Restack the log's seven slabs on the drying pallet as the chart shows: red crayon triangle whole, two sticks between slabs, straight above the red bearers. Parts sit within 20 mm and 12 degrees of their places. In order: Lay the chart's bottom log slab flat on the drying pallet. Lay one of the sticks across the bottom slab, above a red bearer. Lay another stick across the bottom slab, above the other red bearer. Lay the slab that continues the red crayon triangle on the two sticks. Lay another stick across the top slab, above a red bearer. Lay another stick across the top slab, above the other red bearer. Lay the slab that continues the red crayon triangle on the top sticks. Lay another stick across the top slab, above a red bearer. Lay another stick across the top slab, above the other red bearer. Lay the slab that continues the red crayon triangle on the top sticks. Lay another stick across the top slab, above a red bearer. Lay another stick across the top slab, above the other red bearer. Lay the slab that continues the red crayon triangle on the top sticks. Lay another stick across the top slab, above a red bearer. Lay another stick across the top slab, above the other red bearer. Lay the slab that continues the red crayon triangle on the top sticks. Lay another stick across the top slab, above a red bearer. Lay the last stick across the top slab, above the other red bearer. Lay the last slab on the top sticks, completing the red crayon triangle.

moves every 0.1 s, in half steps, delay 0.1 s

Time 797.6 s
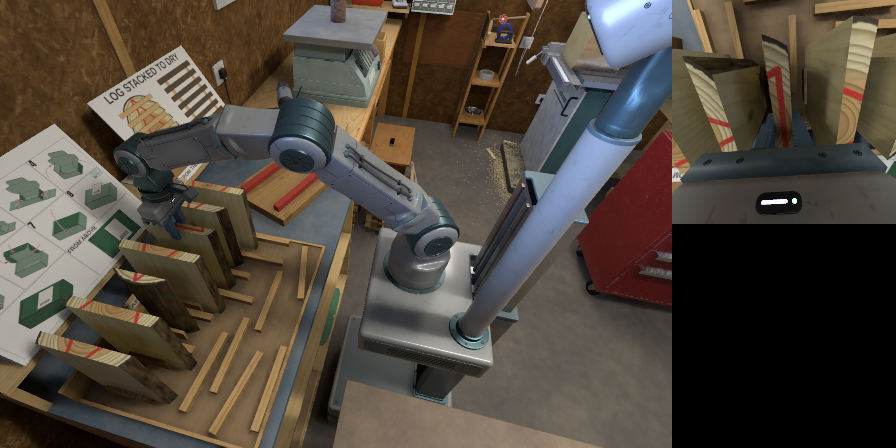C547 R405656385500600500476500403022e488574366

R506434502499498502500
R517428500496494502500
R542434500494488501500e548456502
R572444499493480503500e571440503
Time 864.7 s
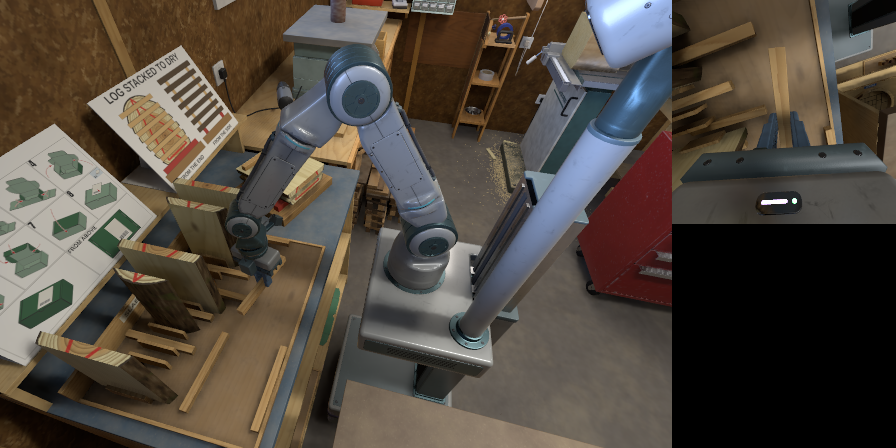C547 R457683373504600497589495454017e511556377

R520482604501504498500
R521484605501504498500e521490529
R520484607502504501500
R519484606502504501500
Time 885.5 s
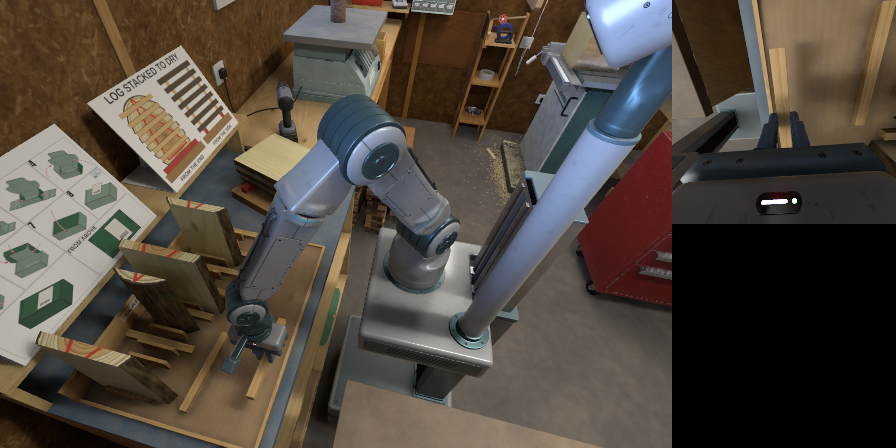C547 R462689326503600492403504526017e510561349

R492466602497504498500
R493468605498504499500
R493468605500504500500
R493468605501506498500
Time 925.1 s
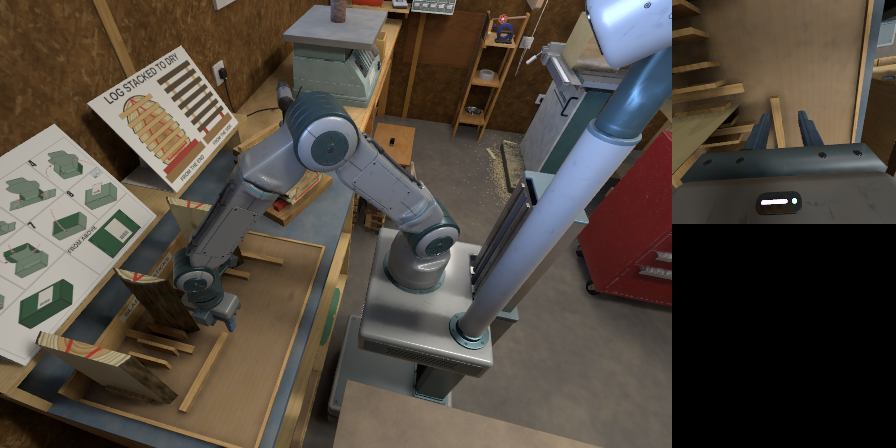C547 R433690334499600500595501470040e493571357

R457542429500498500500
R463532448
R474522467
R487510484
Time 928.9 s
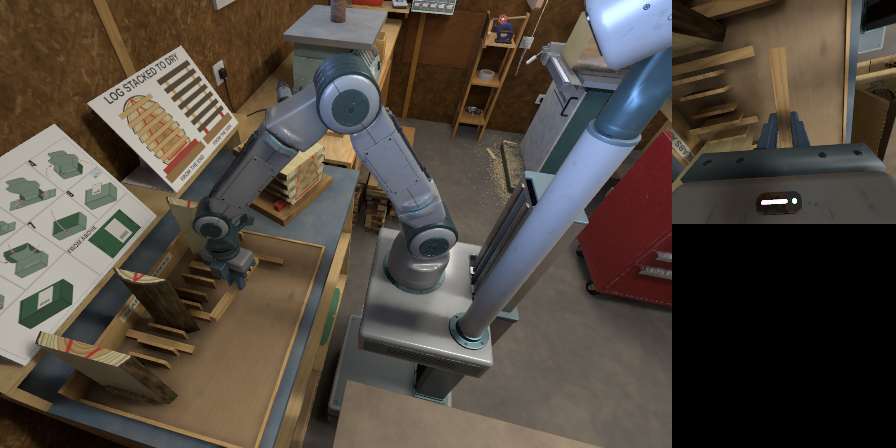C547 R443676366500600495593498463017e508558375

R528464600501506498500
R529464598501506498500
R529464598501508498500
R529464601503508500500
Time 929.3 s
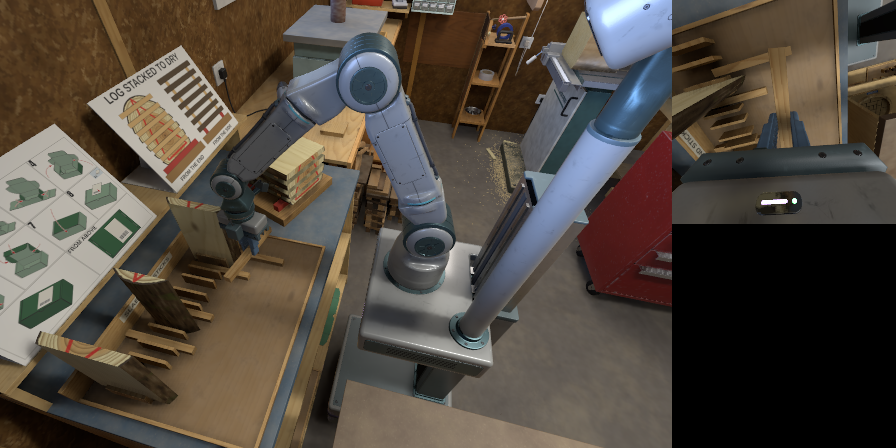C547 R449668387501600496591497458017e516554382

R526466602503506500500
R526468602503506500500
R526468602503506500500
R526468602503506500500
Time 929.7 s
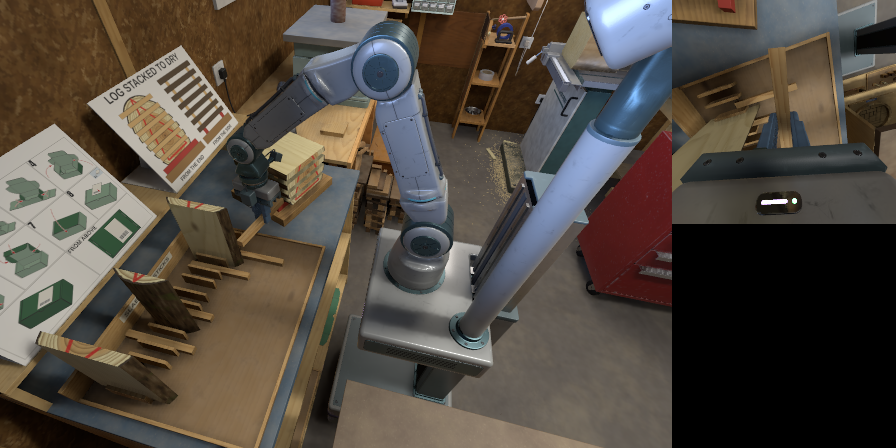C547 R455661409501600498589498454017e523552387

R526468602503508500500
R525472603504508501500
R524474605504506498500
R521478605503506500500e491506523
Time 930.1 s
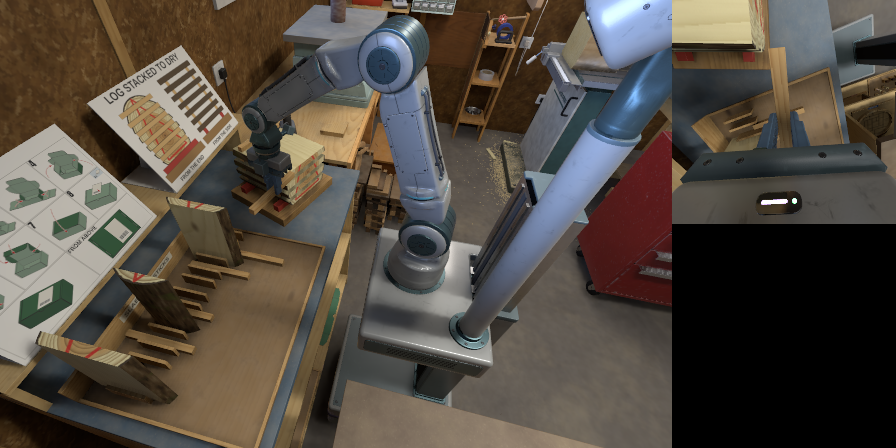C547 R461654431501600500586499449017e525551392

R520482607503506500500
R519486606503504500500
R520490607503504500500
R519496609502506501500
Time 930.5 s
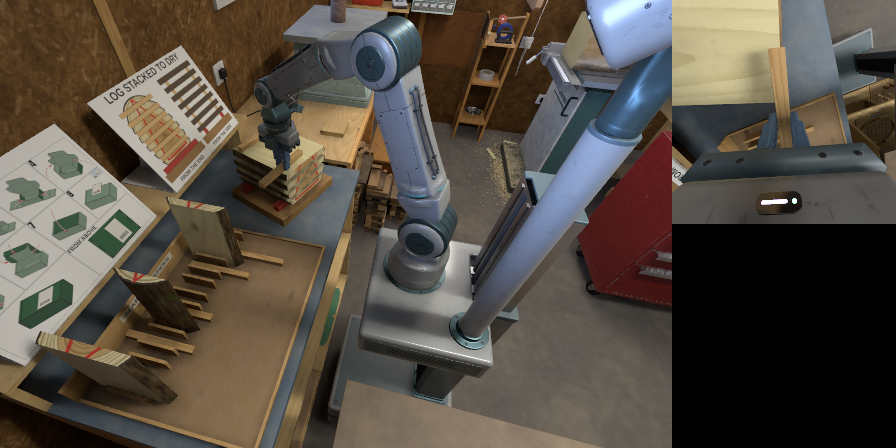C547 R465651454502600501584499446017e522554399

R516500606500506503500
R514508598
R512518587499504502500
R508524562
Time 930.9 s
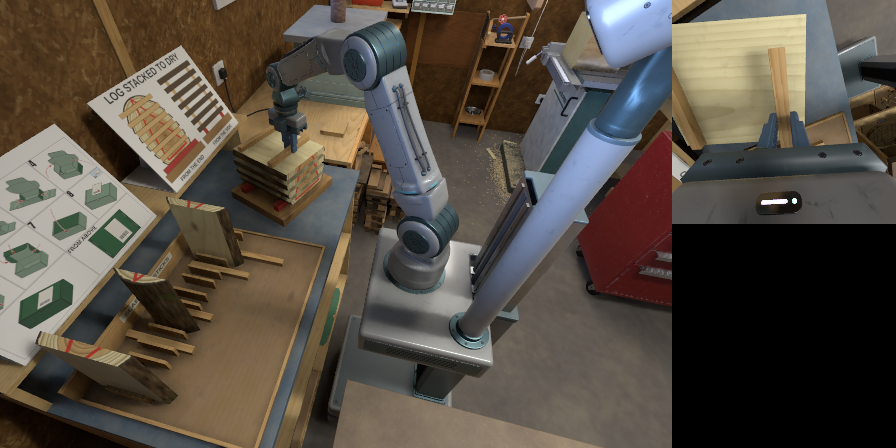C547 R469653475501600500582500443017e518560411

R505522538499502502500
R503512517
hold
hold
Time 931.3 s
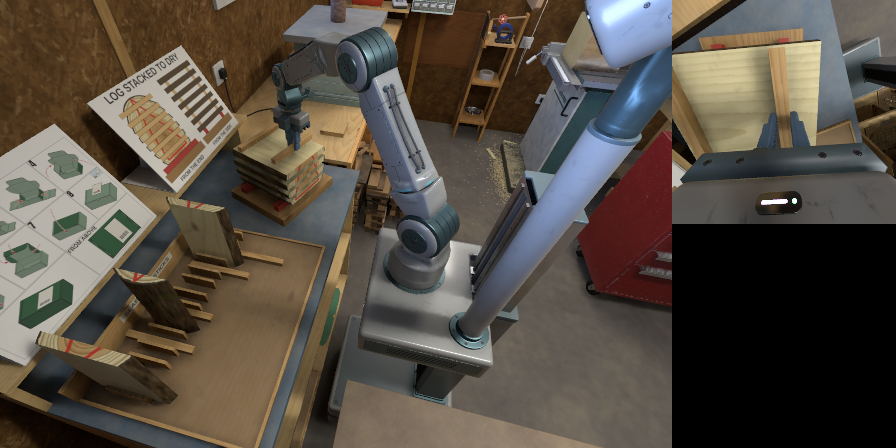C547 R470656480500600500582500443017e517562415

hold
hold
R501512498
R504522498
R503520500
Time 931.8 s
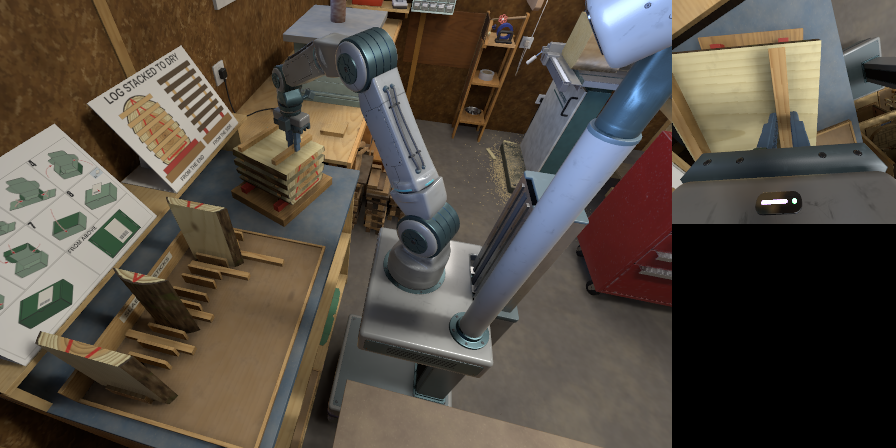C547 R470658480500600500582500443017e516563415

R500512500500500500517
hold
hold
R500500500
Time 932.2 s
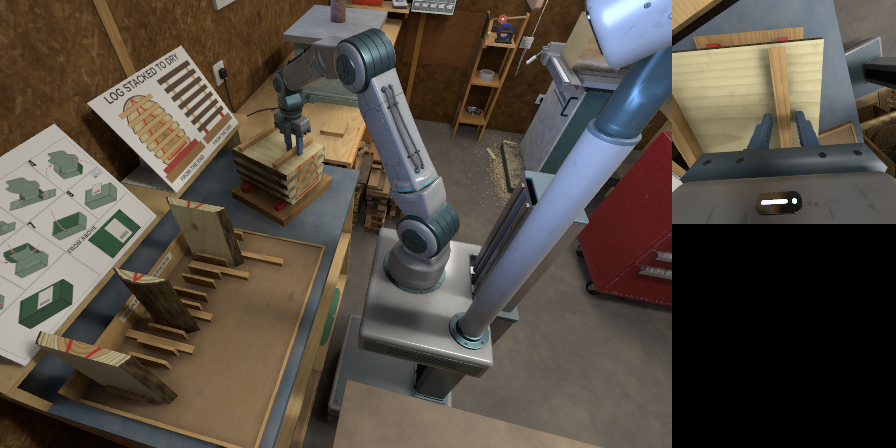C547 R470660480500600500582500443034e516563416

R500496500
R500474500
R496448495500502500516
R483438469502510501500
R468446438500518503500
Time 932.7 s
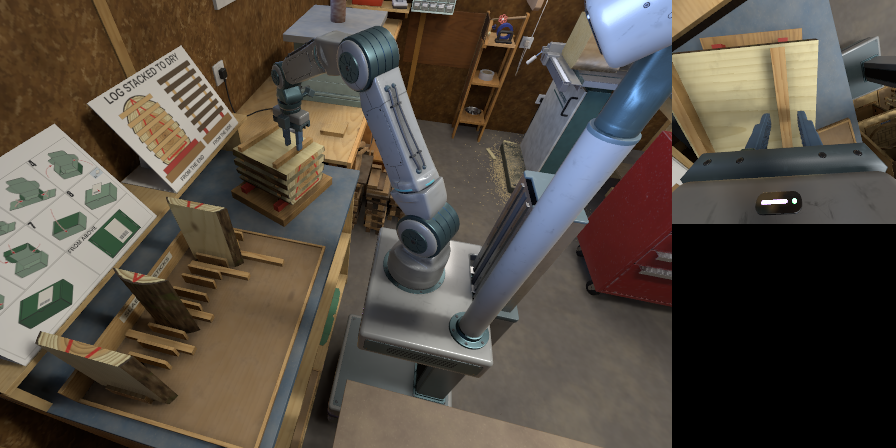C547 R468651478500600500580500440050e518560412

R454460416499520504500
R449474408501520506500
R447484404500520503500
R447486402500520503500
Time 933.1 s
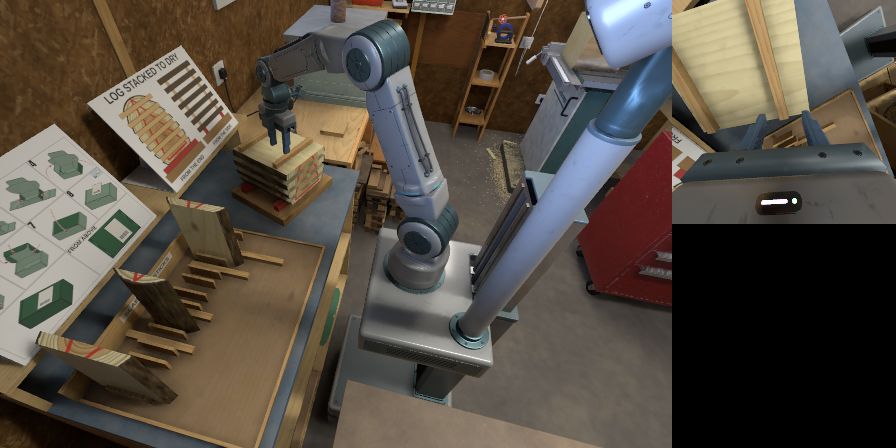C547 R458645459496600501570503429050e520555401

R447490402500520503500
R450492401500520503500
R450492401502520504500
R450494401502518504500
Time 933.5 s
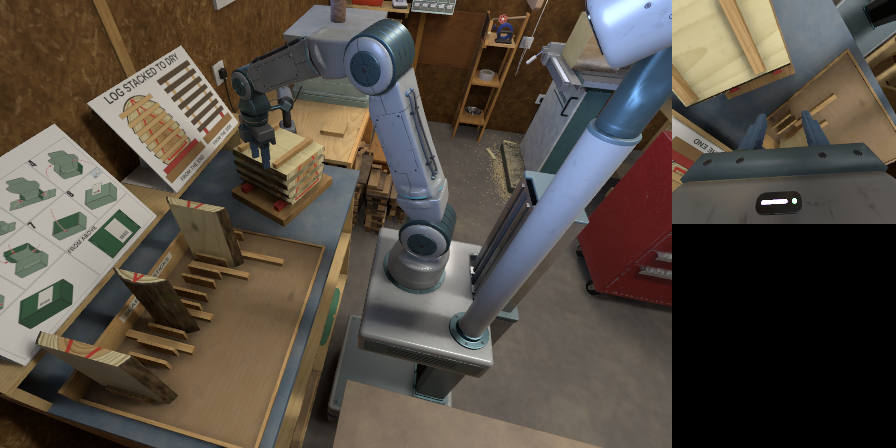C547 R447643438494600503559506419050e520553392

R452494401502518504500
R452496401502520504500
R452496401501520506500
R452496401501518506500
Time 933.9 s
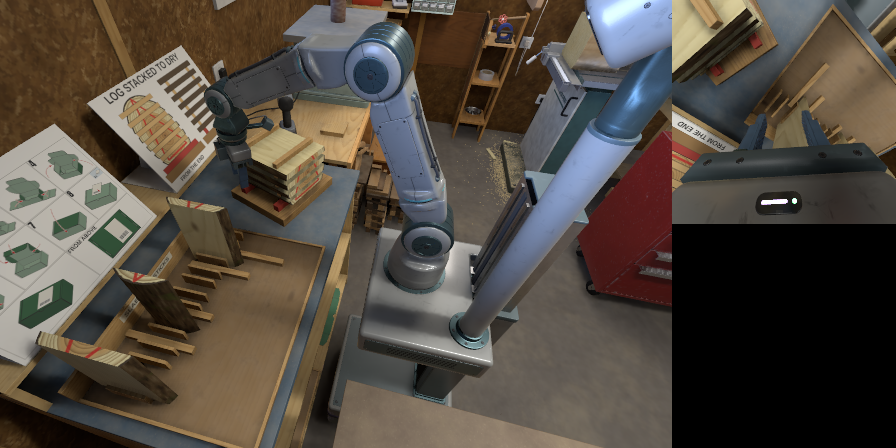C547 R436642416491599506546509412050e519553385

R452496401501518506500
R454496399501518506500e480506459
R456496399501518506500
R456496399501518506500
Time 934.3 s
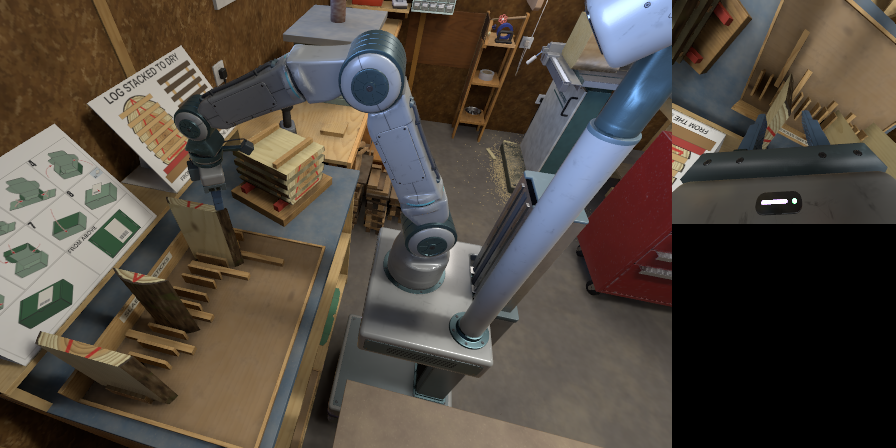C547 R426641395488599508534511406050e515554376

R455498400501520506500
R454500399500520507500
R455500397498518506500
R457500397497518508500
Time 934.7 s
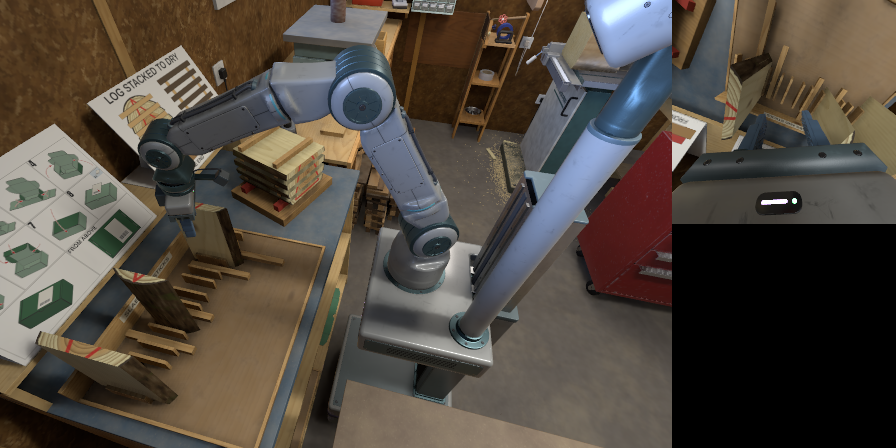C547 R416641373485598510519512403050e509557368

R456500399497518508500
R456500399497518508500
R456500399497518508500
R457502397496520509500
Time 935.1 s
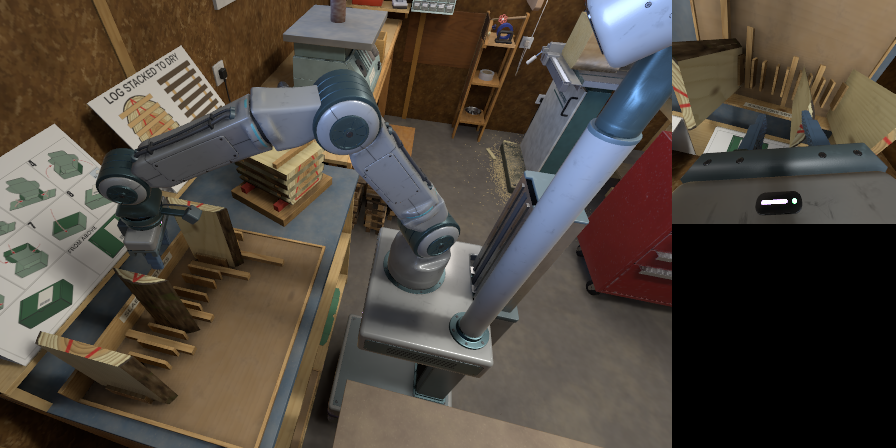C547 R407641351481598510505511401050e503563359

R457502397496520509500
R457502397494518508500
R457504397494518508500
R458504400491520509500
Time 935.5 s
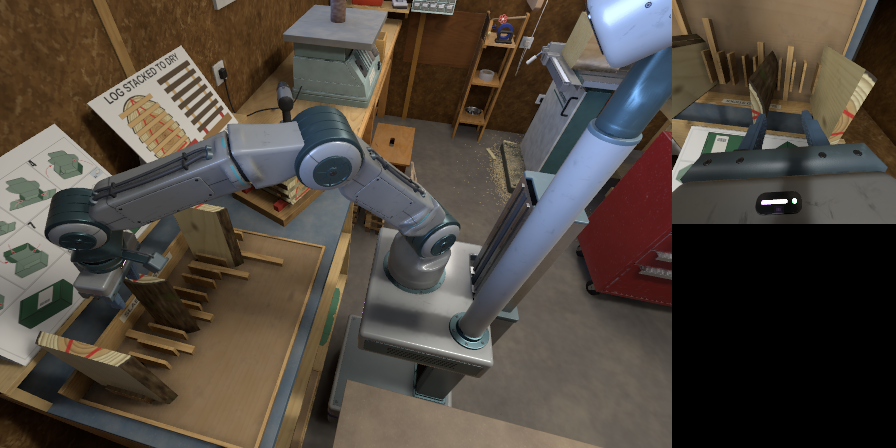C547 R398641329477597510490507401050e495573348

R462504405491518509500
R468504417491516509500
R476504437494512508500
R484502457497508505500
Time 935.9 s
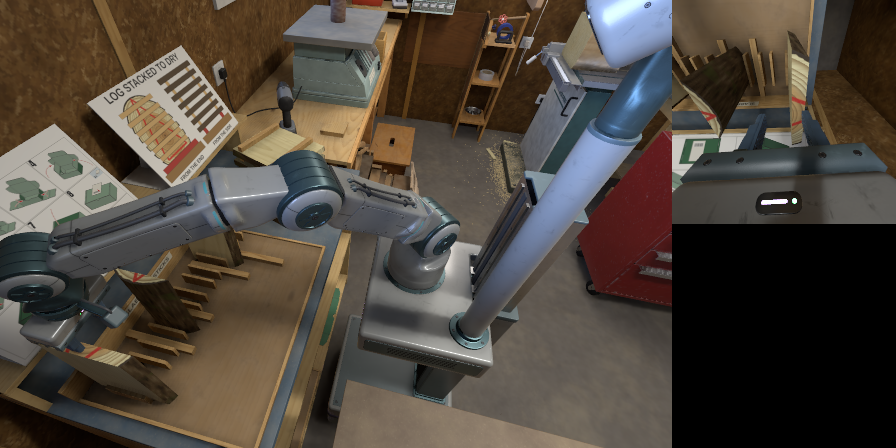C547 R391642311473596507478501402050e489584339

R491500481
hold
R500500500499500502500
hold
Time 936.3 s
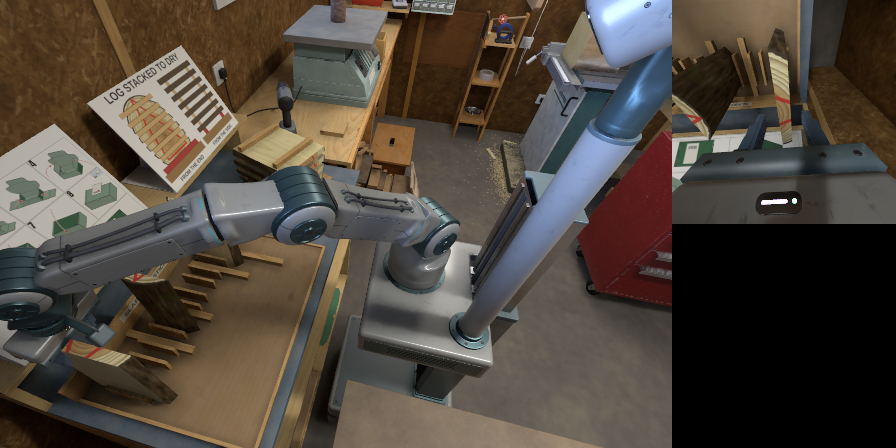C547 R390642308472596507476500403050e488586338

hold
R498512503
R494524505
R492528504
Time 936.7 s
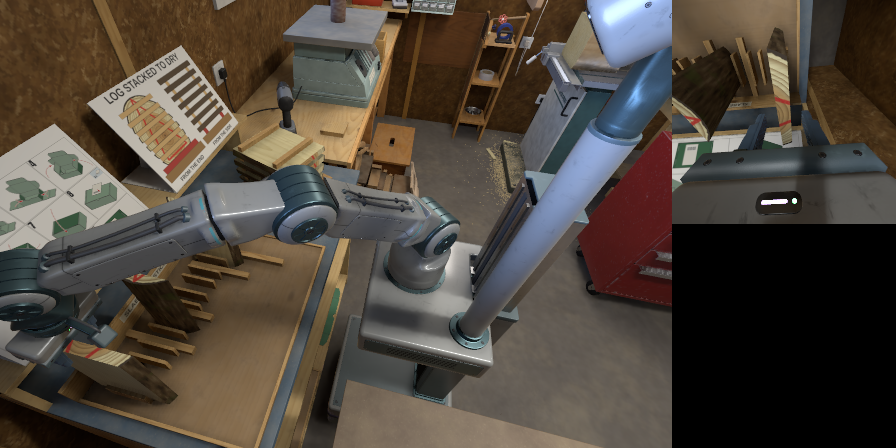C547 R389645309472596507476500403050e487586338

R492524501
R494522501
R493524503
R493524503
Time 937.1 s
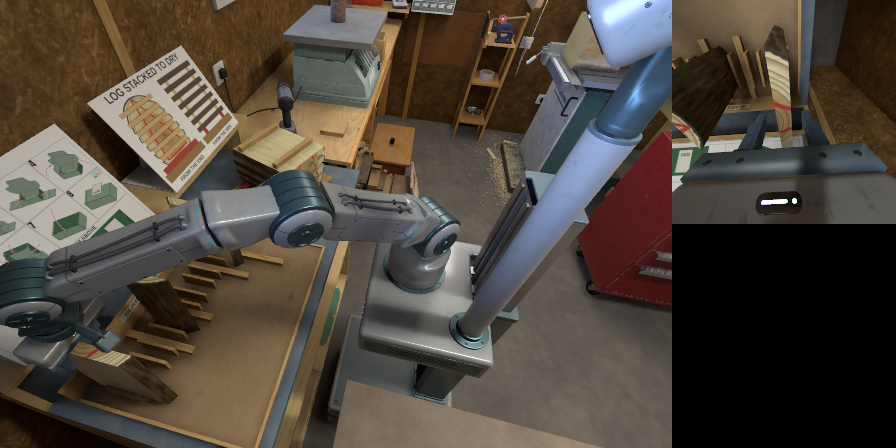C547 R388650309472596507476500403050e486589337

R493524503
R493522503
R493522503
R492524501
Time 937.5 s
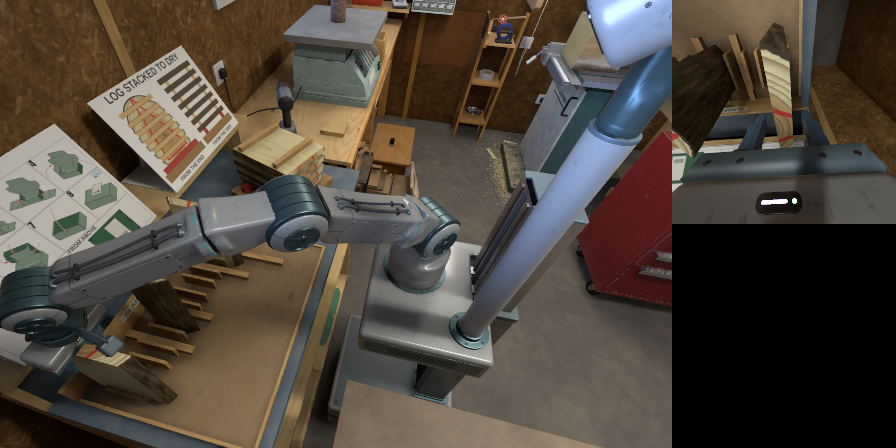C547 R386655309472596507476500403050e485591337

R493522503
R496512502
hold
hold
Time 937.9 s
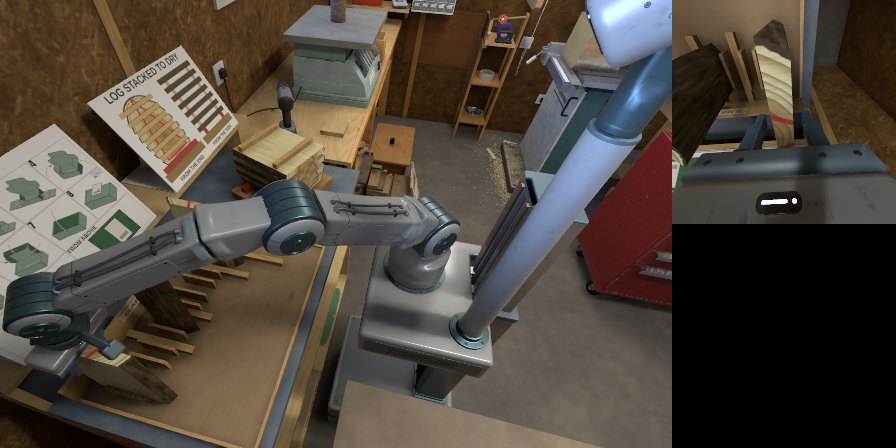C547 R385658310471596507476500403050e484592337

R500500500500500500460
R500502500500500500460
R500502500500500500467
hold
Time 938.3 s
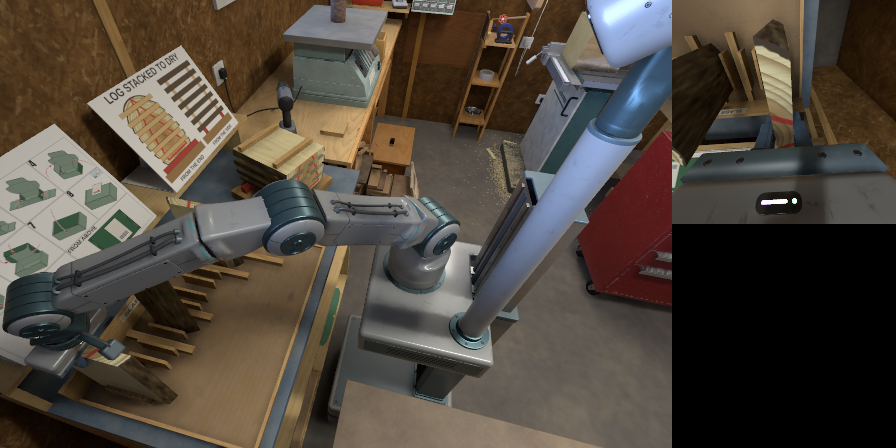C547 R385658310471596507476500403022e483593337

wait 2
R500484500
R500466500
R500446500
R502438501
R502446501
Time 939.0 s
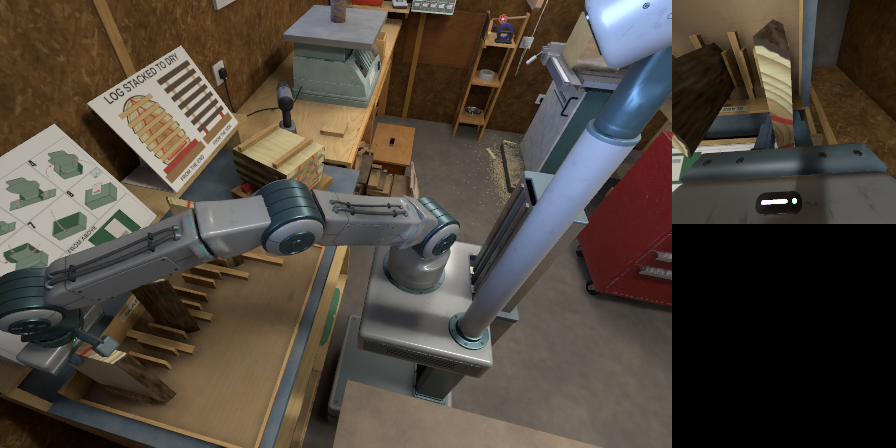C547 R385651309472596507476500403022e483592338

R500462500
R500478500
hold
hold
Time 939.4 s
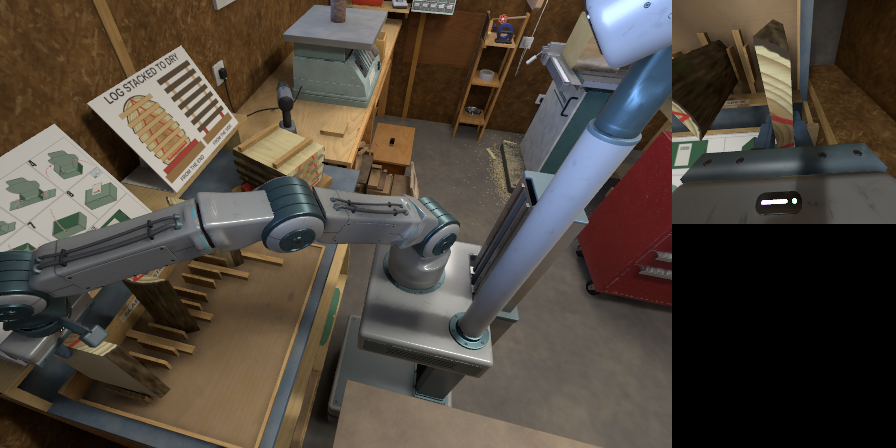C547 R385645309472596507476500403022e483592338

B499500500
B491500500
B476500500
B460500500
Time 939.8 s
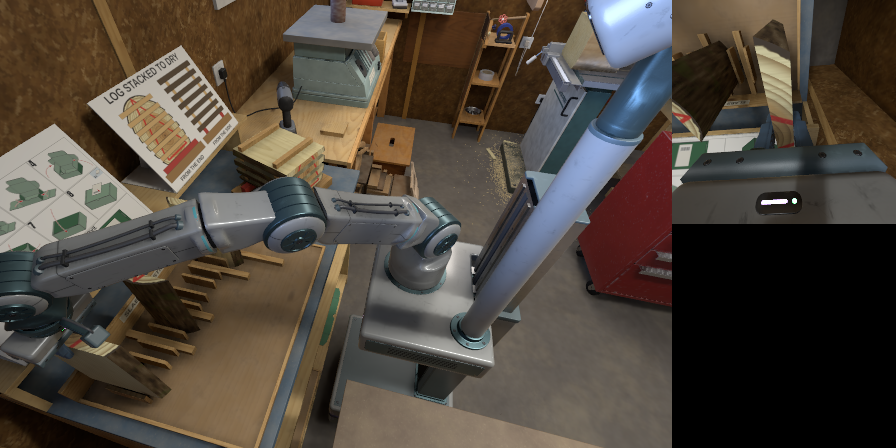C547 R388646309472596507476500403022e488592337

B451500500
B450500500
B457500500
B471500500
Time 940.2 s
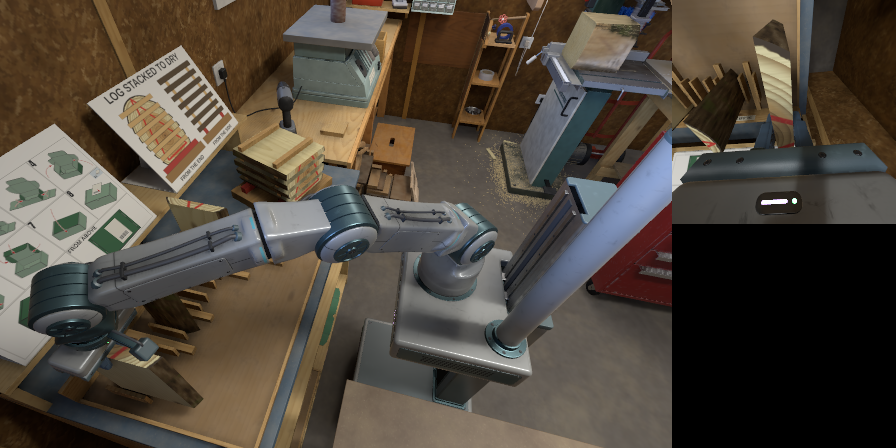C547 R409645303472596507476500403022e507592332

B488500500
hold
hold
hold
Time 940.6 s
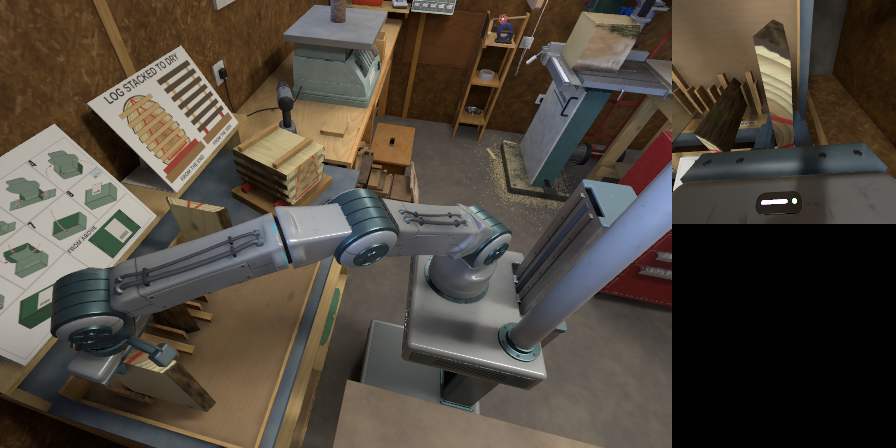C547 R411646303472596507476500403022e510592332

hold
hold
hold
hold
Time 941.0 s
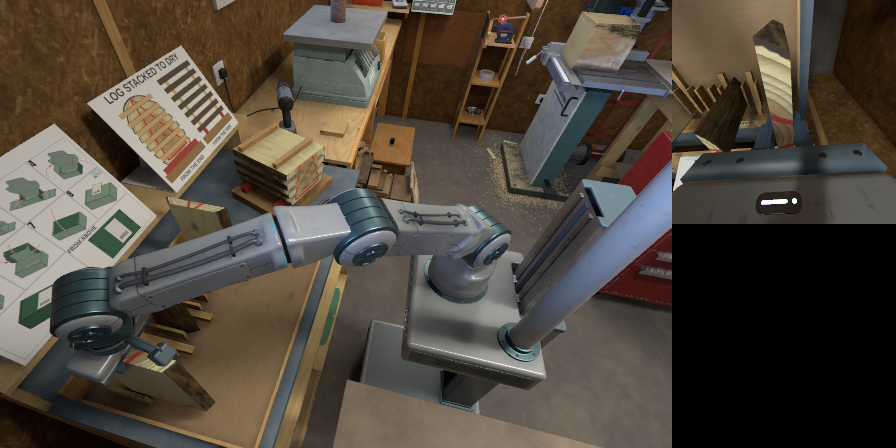C547 R411645303472596507476500403022e510592332

R503492502
R499480512490506503500
R496464524484514506500
R495450538477520508500
R493446544473520510500
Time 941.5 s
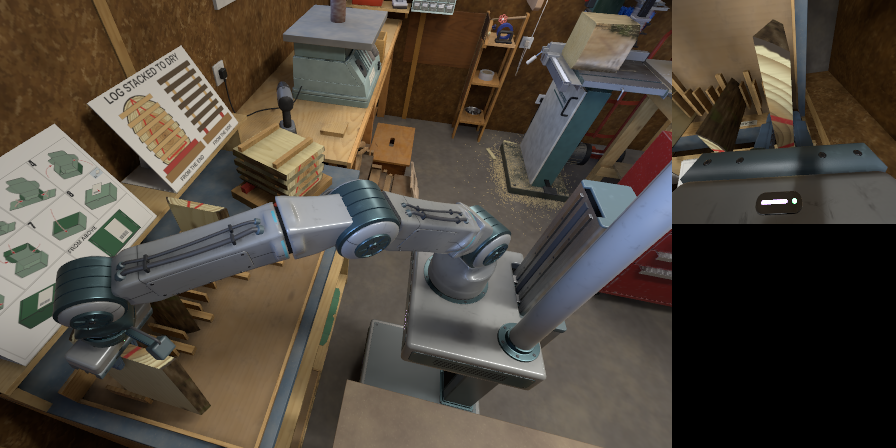C547 R411641306469595501470492405022e512585336

R493444544472522512500
R495446545472524512500
R497450547471524514500
R498452548472522515500
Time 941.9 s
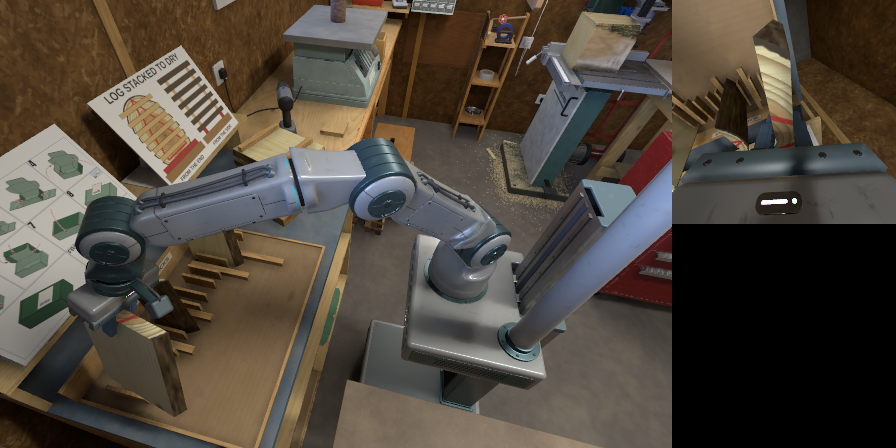C547 R409631315460591487457468416022e519573346

R502452550474522516500
R504456549473524518500
R509460550475524519500
R513462551476522520500
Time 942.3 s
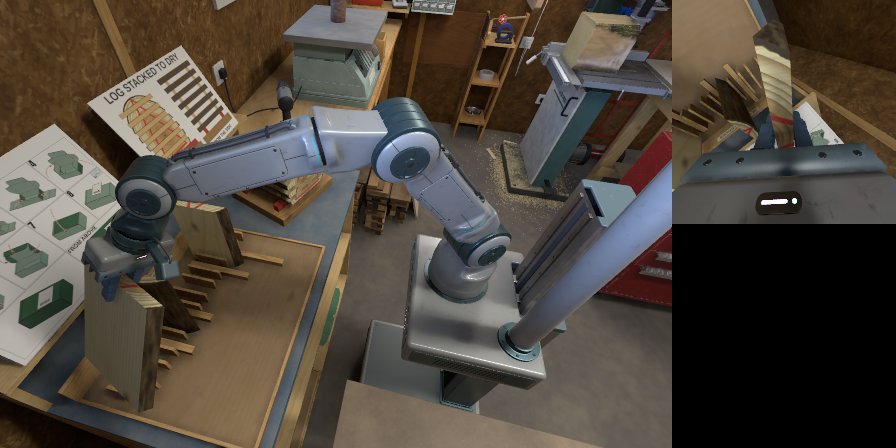C547 R409622326445581478449447432022e529563354

R518464551476524520500
R519468553478524521500
R523472555480524522500
R526476557480526522500
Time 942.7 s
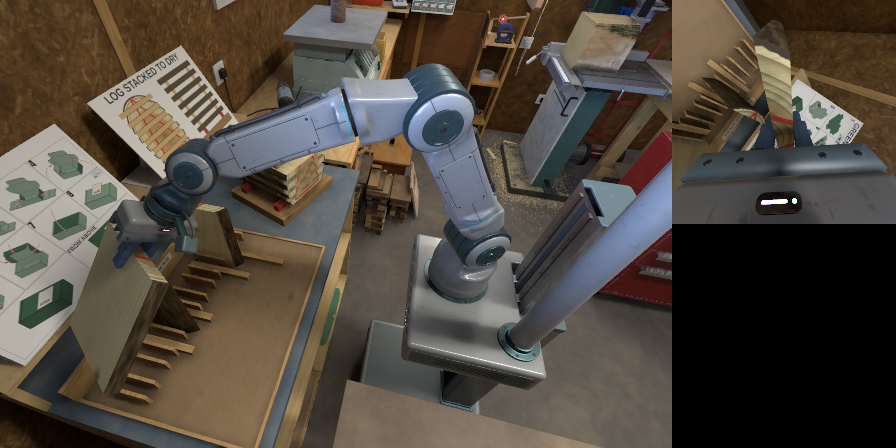C547 R412616337430568477448430451022e540555361

R531480561482528522500
R534486563485530521500
R537494565488530521500
R538500568489532519500
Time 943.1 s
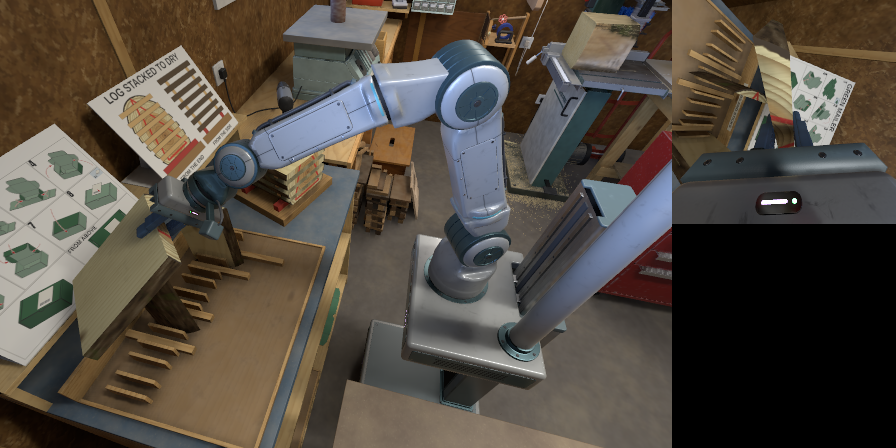C547 R418613351416553487452417471022e551550366

R538508575492534519500
R538512578492534519500
R539516584493532520500
R538520592495532521500
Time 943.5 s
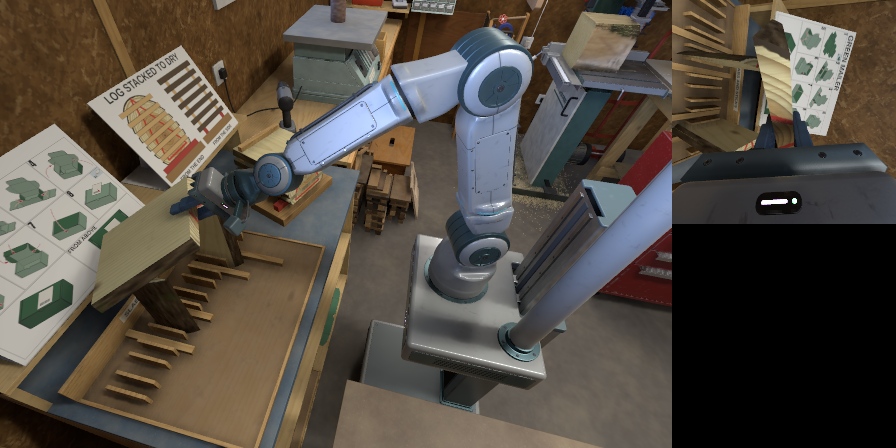C547 R427617367410542507457411487022e557548370

R540524599495532521500
R541526602497532522500
R542524608499530522500
R541526609499528519500
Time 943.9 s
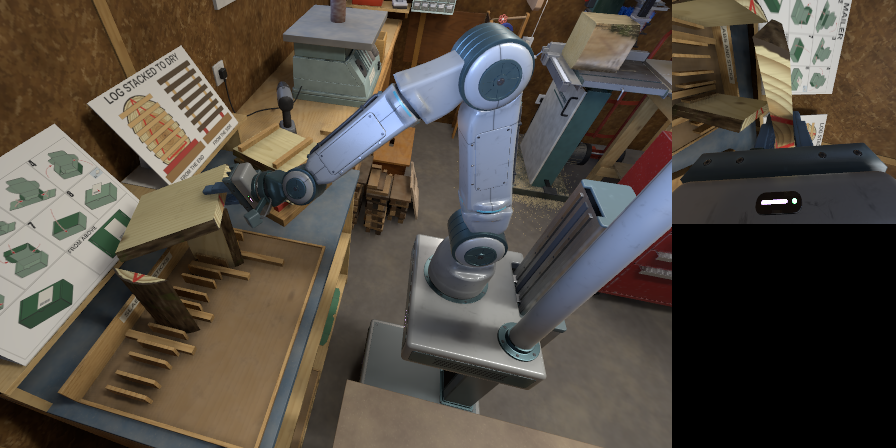C547 R436623389409530528468405498022e556548373

R541524609500528517500
R542522608503526517500
R545520607503524517500
R545520607501524516500e472514537
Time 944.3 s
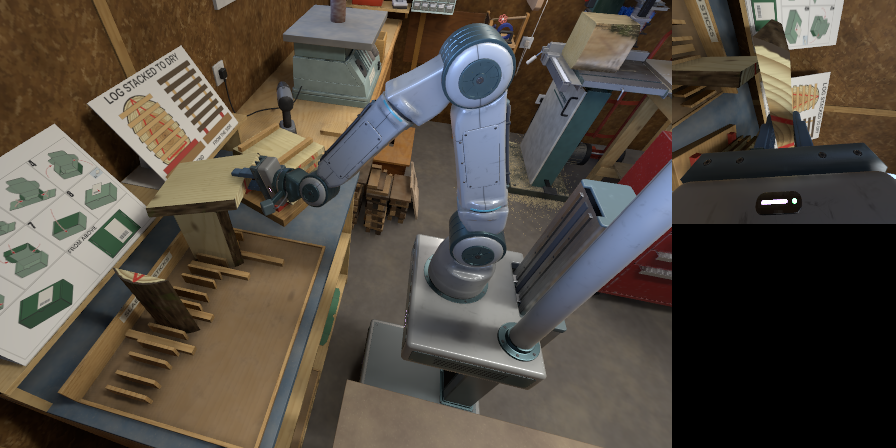C547 R444629412414520546479402503022e552550378

R544520609502524514500
R544520609505522513500
R545518607505520513500
R546518608504520512500
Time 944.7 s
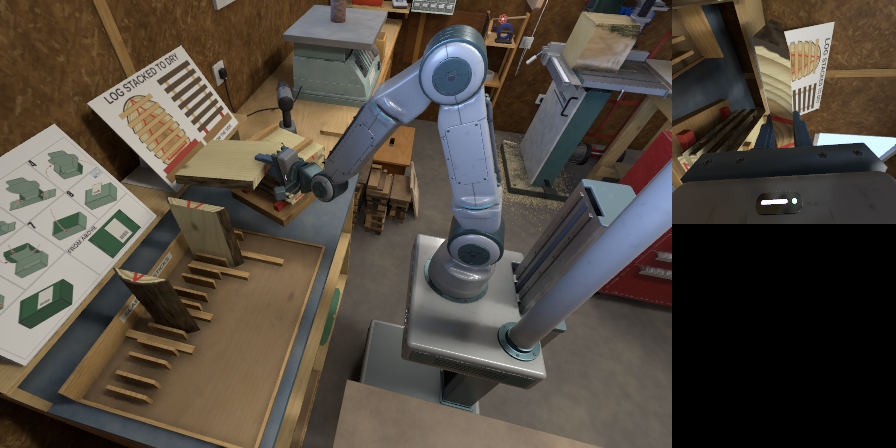C547 R454634435421513560487401504022e546553386

R545518607504520512500
R546520605506518512500
R545524603506518512500
R546528601505518511500
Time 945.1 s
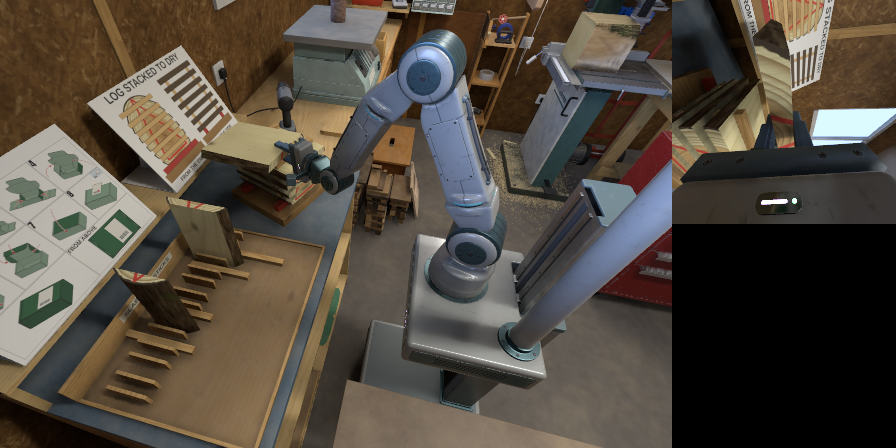C547 R464639458429506570494400503022e540559396

R540530589504516508500
R534532573504512508500
R524528549504508508500
R517524531504506505500
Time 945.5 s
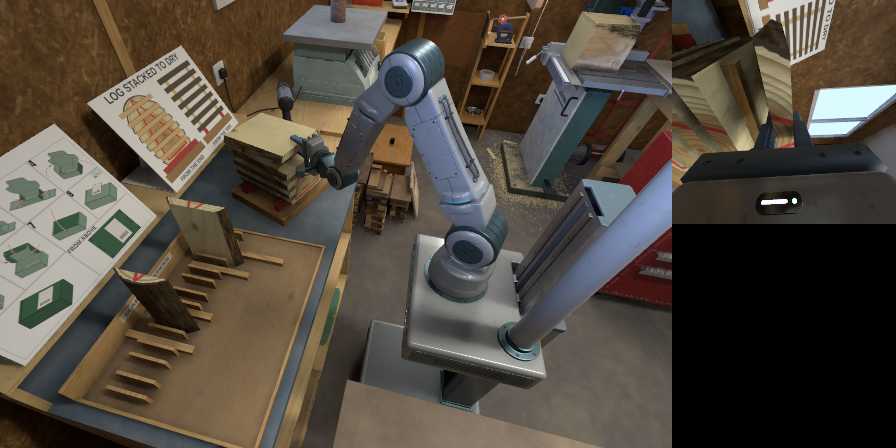C547 R472646476437503578498400502022e535565406

R508510513
hold
hold
hold
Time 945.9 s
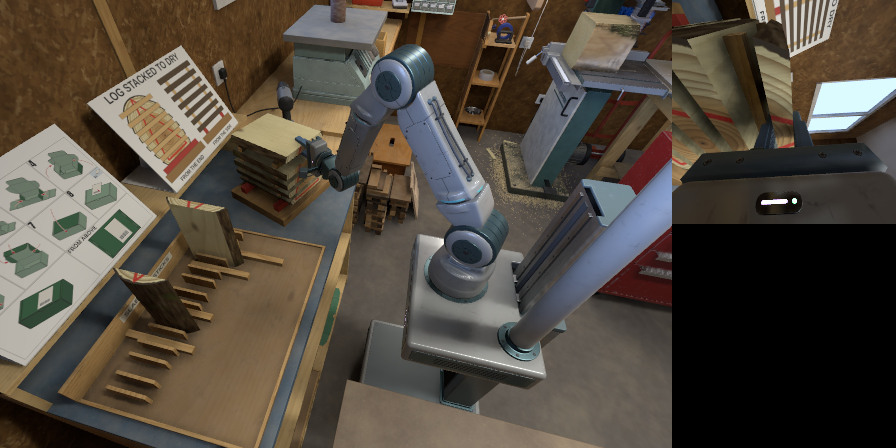C547 R473649479438503579498400501022e534567407

R504500498505500506500
R507504493
R506508495
R501508498504500505500
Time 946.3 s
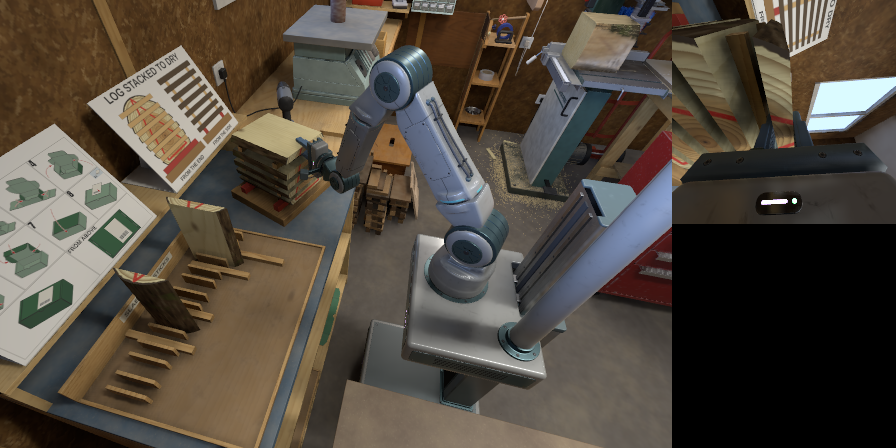C547 R474650478438501579499400500022e533568408

R499508502
R495508504
R496506502
R500506500499502502510
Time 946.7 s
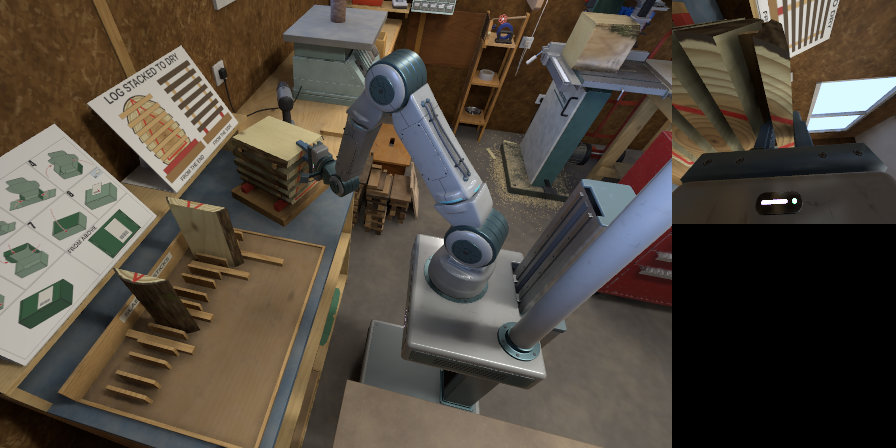C547 R473653478438500579500400500022e531571410

R501504498500500500506
R501502498500500500500
hold
R502502497
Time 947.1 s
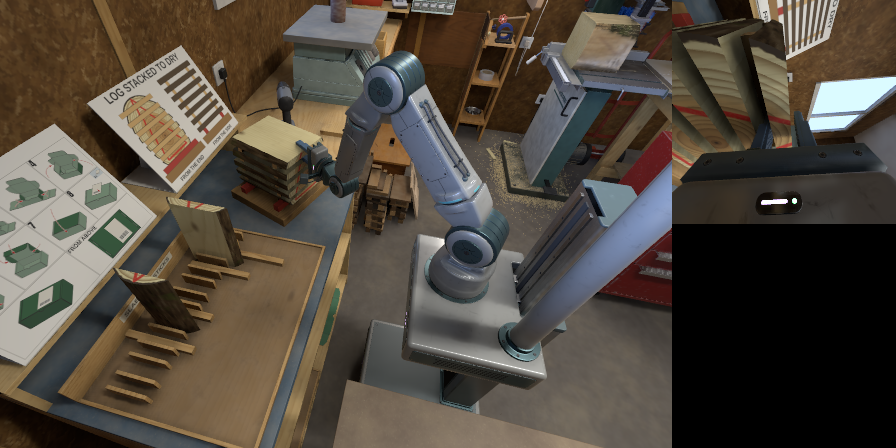C547 R473653478439500579500400500028e530571410

R521500481
R541500463
R548496453500500497500
R543494452500500493512
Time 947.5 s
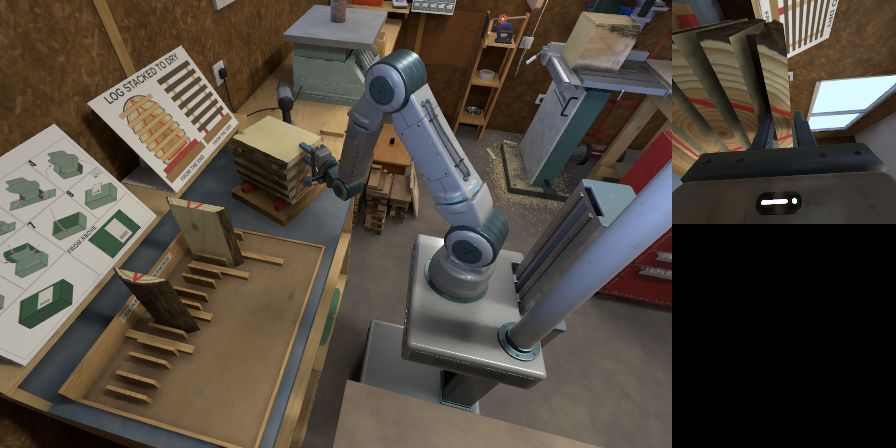C547 R479654473439501579499400500028e533568408

R523488460499498480500
R503482468497494469500
R487482469496490463500
R480488469498488462500
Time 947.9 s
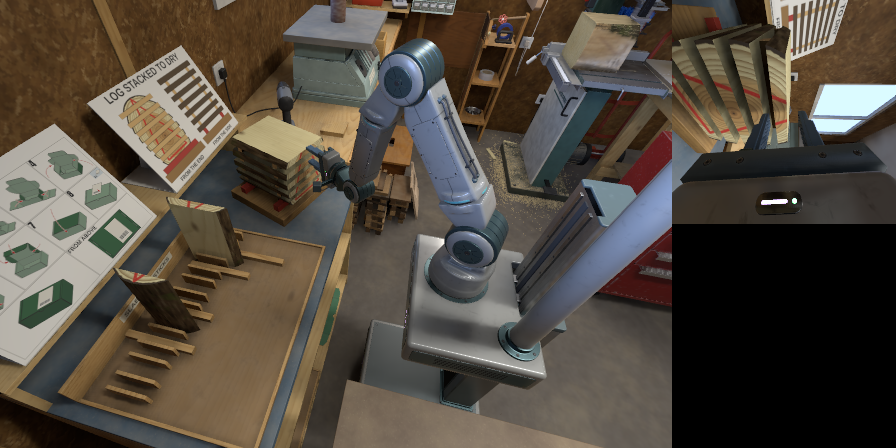C547 R483651465438512577483401501040e541559399

R478494465499486463500
R480498462501482464500
R483502459501480464500
R485508455501480467500
